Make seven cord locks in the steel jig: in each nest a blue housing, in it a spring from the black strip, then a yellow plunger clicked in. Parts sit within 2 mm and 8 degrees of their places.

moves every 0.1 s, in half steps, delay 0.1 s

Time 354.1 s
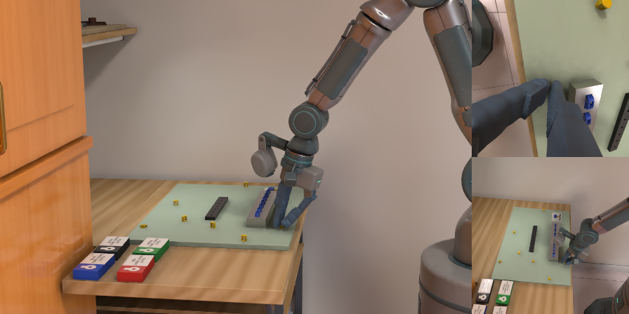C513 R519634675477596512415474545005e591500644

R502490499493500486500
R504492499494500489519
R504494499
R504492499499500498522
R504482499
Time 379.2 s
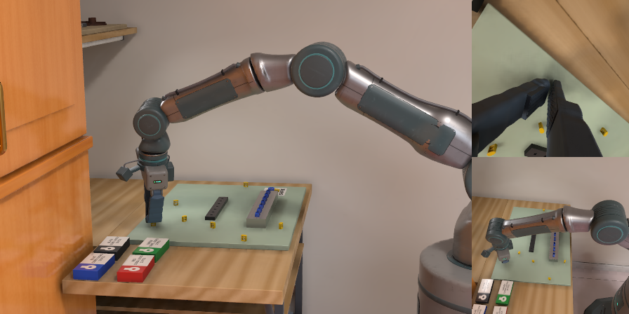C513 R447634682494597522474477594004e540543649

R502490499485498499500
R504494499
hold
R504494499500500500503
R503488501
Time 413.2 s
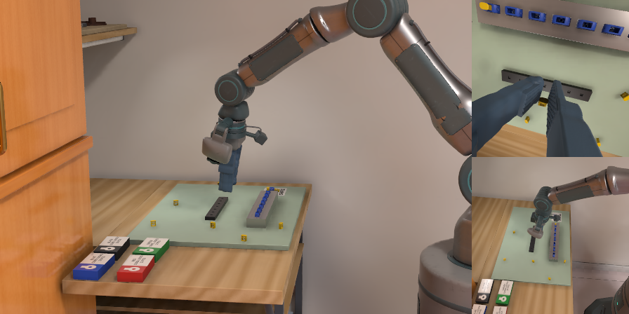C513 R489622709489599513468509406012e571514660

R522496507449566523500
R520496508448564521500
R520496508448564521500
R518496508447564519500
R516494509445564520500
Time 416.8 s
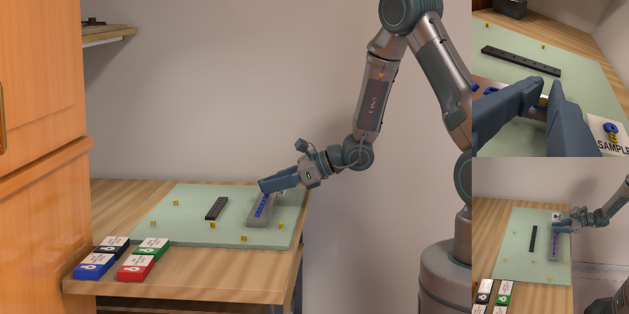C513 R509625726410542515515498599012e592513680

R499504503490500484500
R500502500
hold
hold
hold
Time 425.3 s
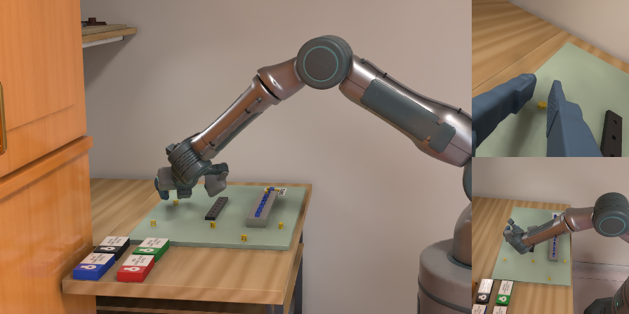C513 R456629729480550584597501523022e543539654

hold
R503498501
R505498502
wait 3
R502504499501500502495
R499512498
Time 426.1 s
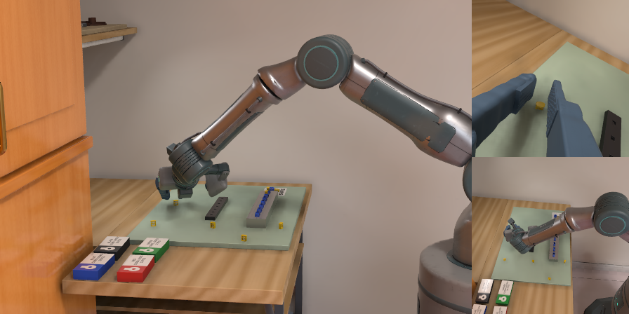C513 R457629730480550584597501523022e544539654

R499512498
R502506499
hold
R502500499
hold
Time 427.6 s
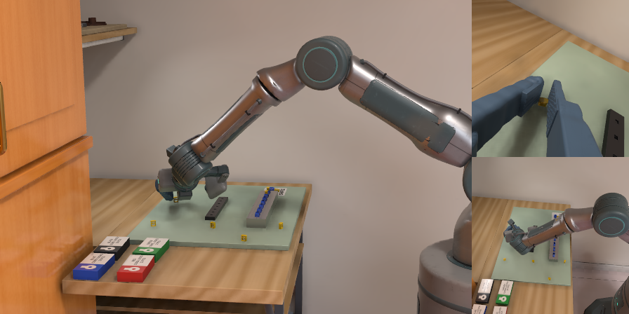C513 R456629730479550584597501523012e543540654

R502486499
R502492499
hold
hold
R510492498491512510500
R520488497480526522500
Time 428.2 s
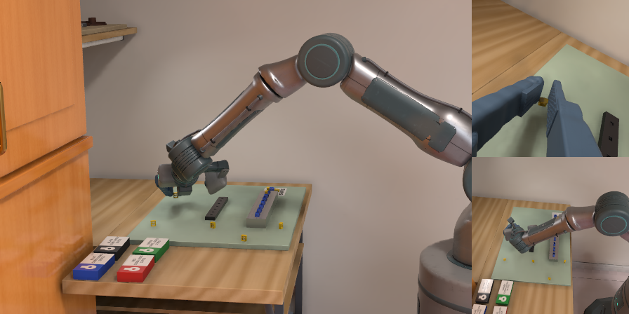C513 R456627730479550584597501523012e544538654

R528484494472538534500
R531486493463548539500
R533488492458556543500
R535490492454560544500
R537492491454562542500
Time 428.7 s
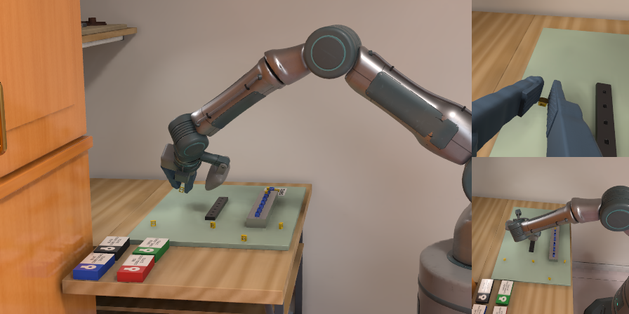C513 R463624728491567573593531482012e548534655

R536492489453564540500
R534494488452564538500
R534494488450564539500
R533494486449564535500
R533494486448564533500
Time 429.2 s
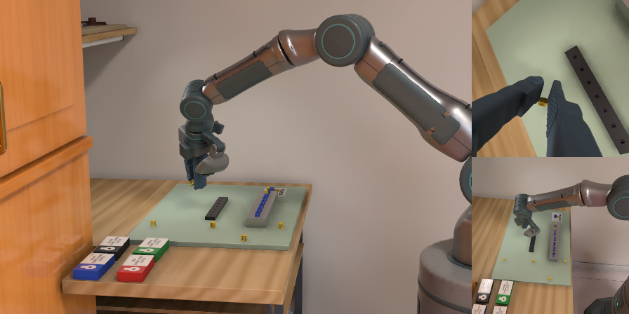C513 R472623725495591542550538422012e555528662

R531496487449566531500
R531496487448566527500
R529496485446566526500
R529494485445566524500
R531494485444566522500
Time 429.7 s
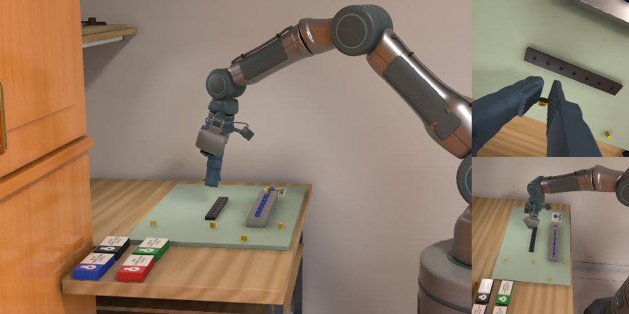C513 R479622722482598502486499401012e565524671

R529494487444566520500
R526494489443564518500
R526494489442564517500
R526494489442564515500
R526492489441564513500
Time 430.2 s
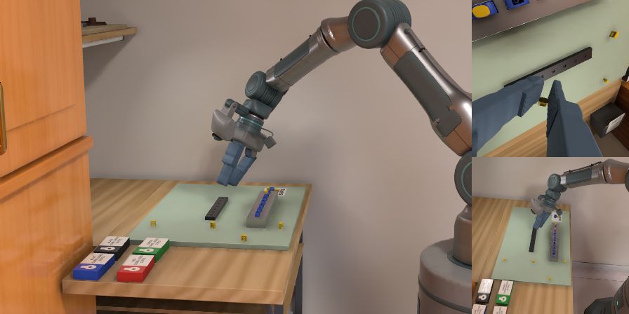C513 R487621719454583470436445446012e577521680

R524492489439564513500
R524492491439564513500
R525494493440562511500
R525494493439562509500
R526496495439562509500
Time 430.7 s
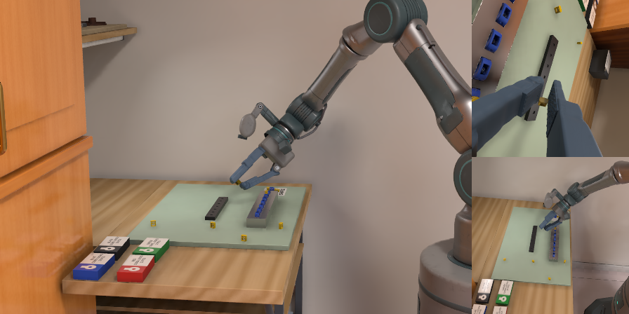C513 R494620718426558466434429524012e586518684

R526496497439562509500
R526498497441564508500
R528500496441564508500
R531500497442564510500
R532504501444564510500
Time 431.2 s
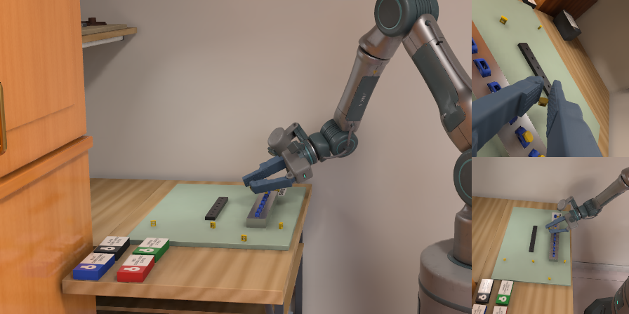C513 R501620717408538490473458587012e590515682

R530506500453556506500
R525506499463544505500
R516506498476530504500
R510506498486518503500
R504502499494508500500
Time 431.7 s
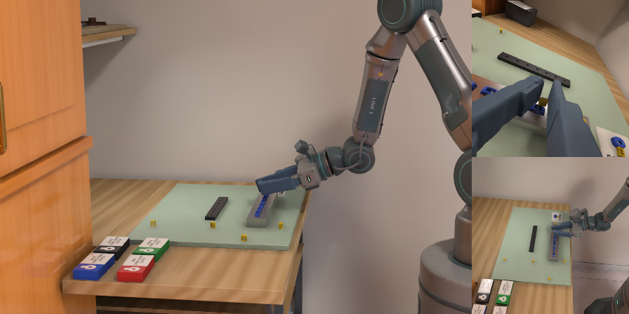C513 R508622718407533517514491599012e589513678

R502498499
hold
R501496497
hold
hold
R499498496
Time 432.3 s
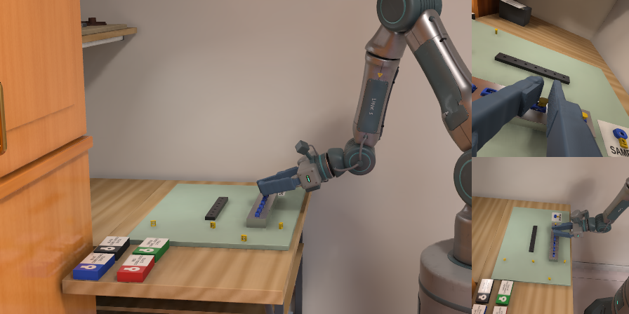C513 R508623718408534518516493598012e590513678

R498498494
hold
R501496496
hold
hold
R501500497501502502500
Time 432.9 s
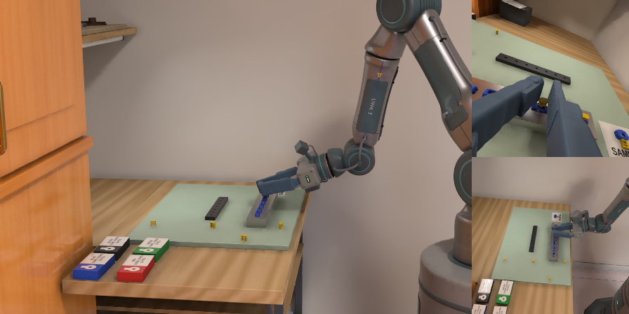C513 R508623717408534518516493598012e589513678

R502504499
R504504499501500502500
R503500497
R502500495
R502500493
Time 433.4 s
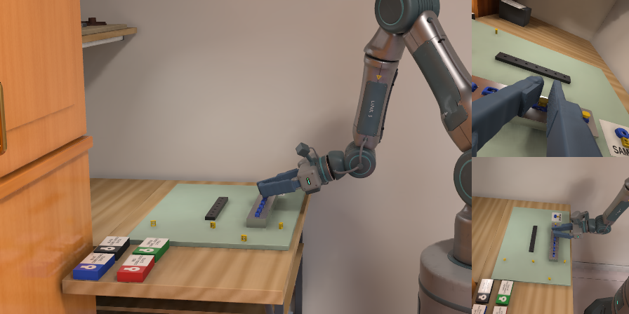C513 R508623717407533518517492598012e589514679

hold
R499500496499500498500
R497504499492498490500
R496506499485498482500
R497506499483498476500
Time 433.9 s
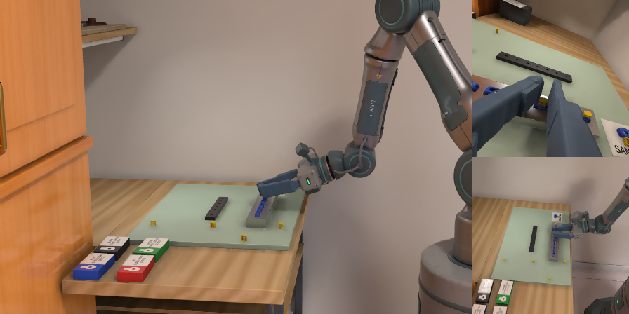C513 R508624717408536517516494599012e589513678

R497508499483500476500
R500506500490500484500
hold
R501502497499502498500
hold
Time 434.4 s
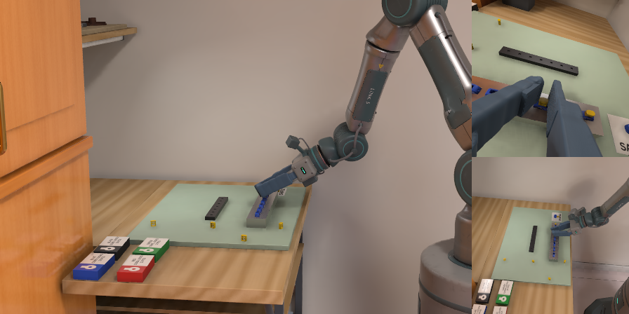C513 R507625717414550511515503599012e591510674

R501502497500500500500
hold
hold
R501498497500500506500
R501496497502500512500
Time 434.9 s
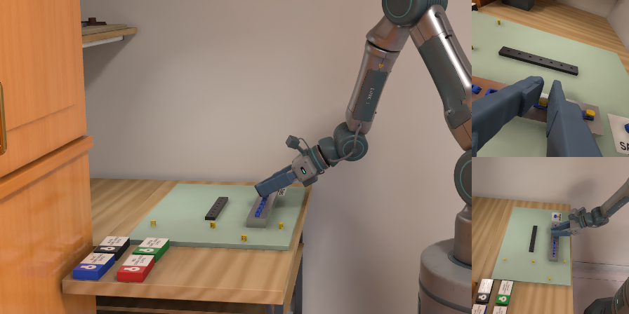C513 R507625717414550512515503599012e591510674

R501496497
hold
hold
R500498500
R500500500
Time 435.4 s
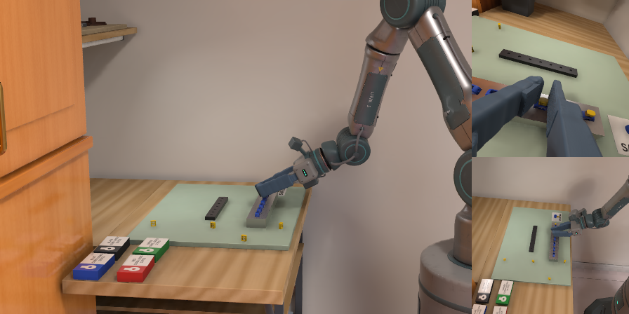C513 R507625717412546512515503599012e591511675

R501502497
hold
R501498497
hold
hold
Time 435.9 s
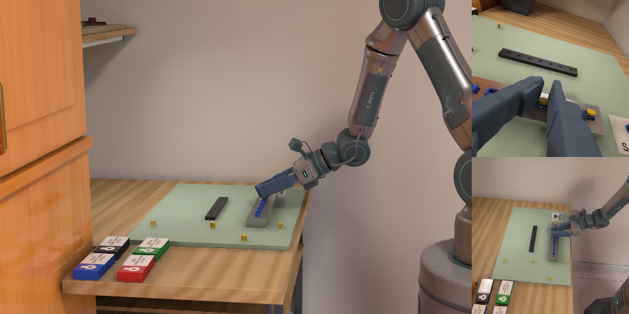C513 R507625717412546512515503599012e591511676

hold
R501498496500500500505
hold
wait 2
R501498497
R502498499
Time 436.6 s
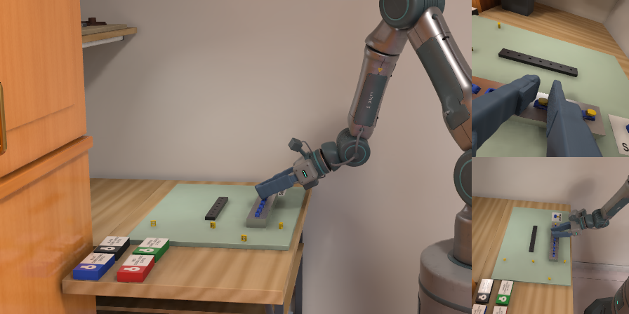C513 R507625717412546512515503599017e591511676

R501494502
R500486500
R503476497
R513476483502500499500
R520484472504498501500
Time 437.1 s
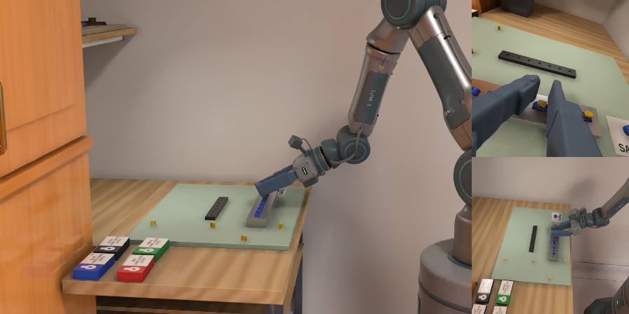C513 R507623718412546512515503599017e592510674

R513494478504498501500
R505504492
R499508498
R501508497
R501506497
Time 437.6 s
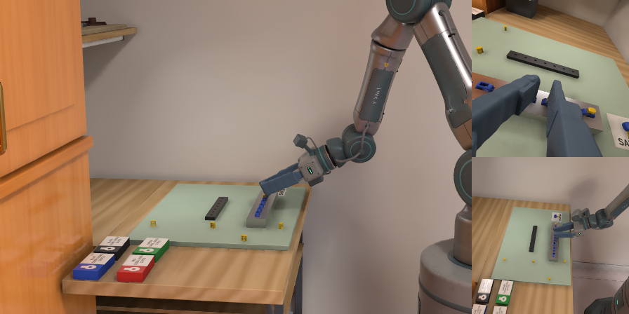C513 R510623714412546512514501599017e593508672

hold
R501500497
hold
hold
hold
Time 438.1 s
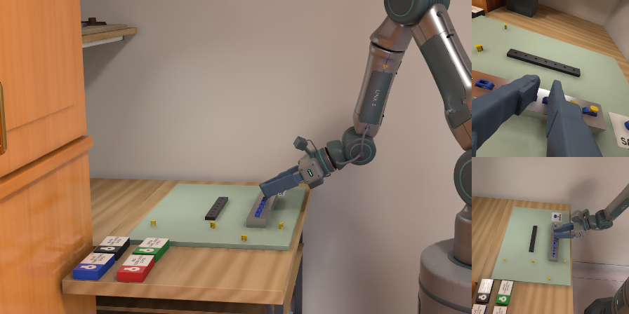C513 R510624714412546512514501599017e592509673

R501496497
R501492497
R499486498
R498482494500498500505
R484480478500486500500
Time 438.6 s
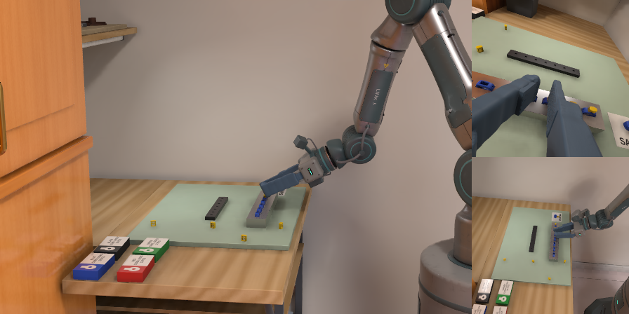C513 R510622714412546512514501599017e594508672

R468480458500472500500
R448486438501454497500
R437494419501442497500
R428504407501434497500
R427512403501430497500
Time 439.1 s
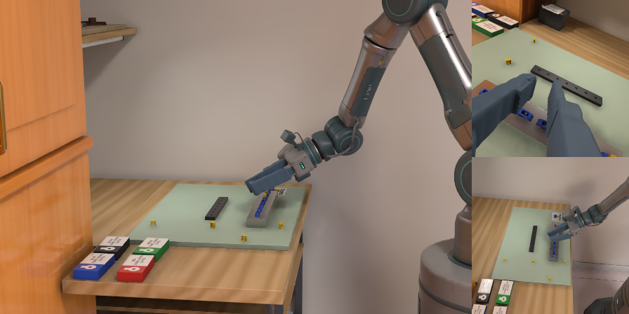C513 R498619699414547480478500598022e587511673

R429520402501428497500
R433526407499430498500
R444528422499442498500
R457526441499456498500
R475520460500470500500
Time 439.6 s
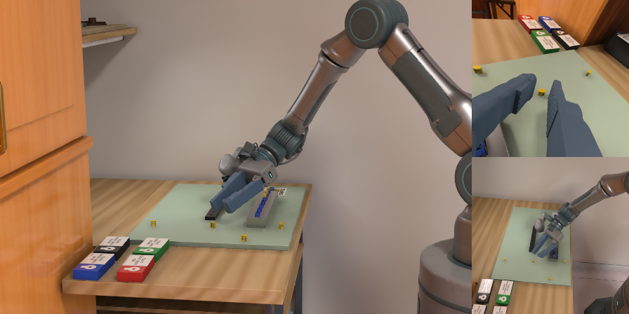C513 R480626677441550437427501569022e568525677

R486514478500484500500
R494506489500494500500
hold
hold
hold
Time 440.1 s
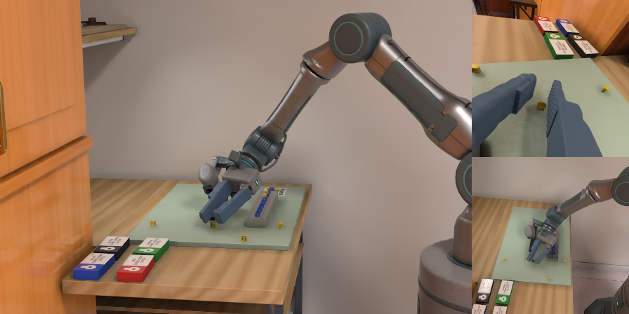C513 R477629672448550430420501560022e564529677

hold
hold
R503498501
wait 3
R501504497501498502495
R501512496501496502500
